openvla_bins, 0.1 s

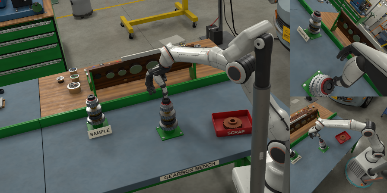R 69 -13 1978, 17 87 47, -55 -31 78, 80, tips 10 21 175, 33 122 178, 9 122 178, -14 57 94, -30 56 84. Base. Camera 1249, -12 -84 -53

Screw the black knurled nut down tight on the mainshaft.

131 128 127 128 128 128 180 127 126 128 128 128 128 128 128 128 128 128 128 128 128 128 128 128 128
